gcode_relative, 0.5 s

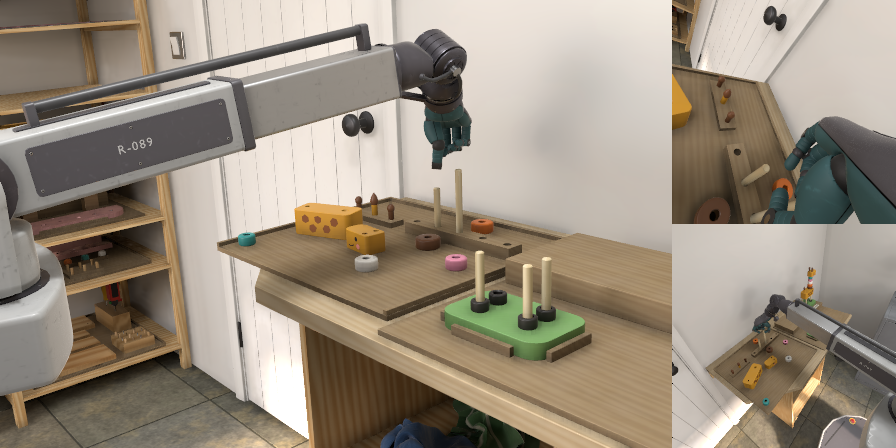R 801 166 147, 0 -1 -100, 59 81 -1, 7, tips 17 29 104, 18 66 105, 6 36 87, -8 31 78, -18 32 70. Base. Camera 102 -1016 447, 37 89 -27, 91 -40 -6

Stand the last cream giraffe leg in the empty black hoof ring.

G91 G1 X11.1 Y25.4 Z-21.0 A0.2 B0.0 C4.9 S7.3
